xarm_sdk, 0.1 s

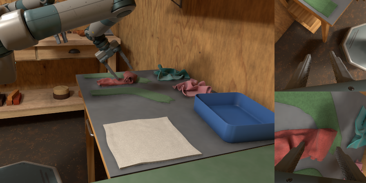R 635 -63 855, 57 -12 -81, 80 -17 58, 81. L 421 335 970, 19 -28 -94, -82 -57 0, 48. Base. Camera 76 -1135 1203, 48 80 -35, 86 -51 3
right.set_servo_cartesian([634.8, -63.2, 855.4, 144.4, 0.2, 77.9])
right.set_gripper_position(541)
left.set_servo_cartesian([421.4, 335.4, 970.3, 179.7, -20.1, -55.1])
left.set_gripper_position(321)
base.move(0.0, 0.0, 0.0)

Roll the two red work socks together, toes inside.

right.set_servo_cartesian([630.3, -61.6, 856.6, 155.8, -0.2, 77.7])
left.set_servo_cartesian([421.6, 335.4, 970.4, 179.7, -20.1, -55.1])
base.move(0.1, 0.1, 0.0)
